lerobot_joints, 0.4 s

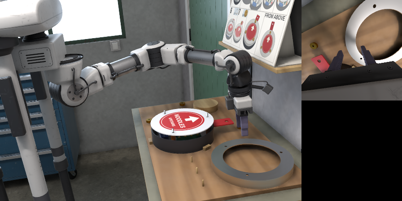R joints -32 97 89 91 -94 -88 -51, 791 -132 91, 7 0 -100, -15 -99 -1, 53. Torso joints 648. Base. Camera 426 -1020 564, 8 93 -35, 99 -12 -10
{"j1.pos": -32.0, "j2.pos": 97.4, "j3.pos": 89.4, "j4.pos": 91.1, "j5.pos": -94.2, "j6.pos": -88.4, "j7.pos": -50.7, "grip.pos": 48, "t1.pos": 648.5, "forward.pos": 0.0, "left.pos": 0.0, "turn_left.pos": 0.0}

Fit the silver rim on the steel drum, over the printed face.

{"j1.pos": -31.0, "j2.pos": 93.9, "j3.pos": 91.7, "j4.pos": 89.1, "j5.pos": -92.5, "j6.pos": -87.8, "j7.pos": -50.2, "grip.pos": 48, "t1.pos": 648.5, "forward.pos": 0.0, "left.pos": 0.0, "turn_left.pos": 0.0}
